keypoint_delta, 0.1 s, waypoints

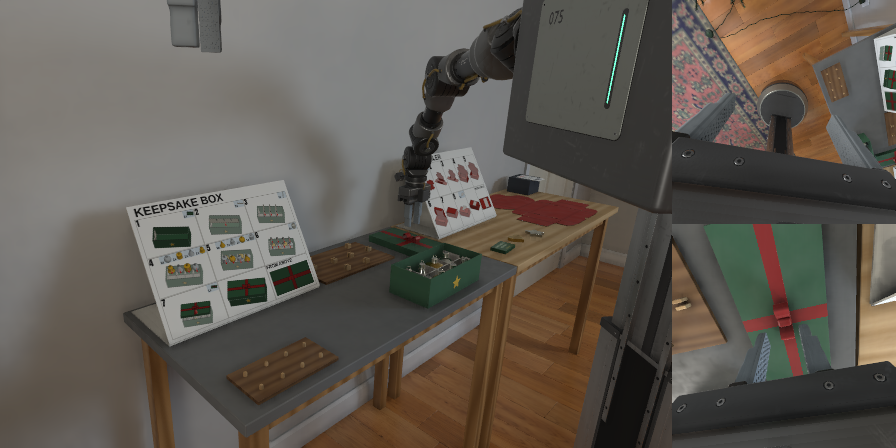R 260 455 1441, 0 100 -1, 73 0 69, 36. L -125 -28 458, -1 100 0, -8 0 100, 110. Base. Camera 546, 1 31 95, 100 -3 0

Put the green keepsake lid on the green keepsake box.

R501534500500501501501501500 L498500500502501501501501501 B500501500
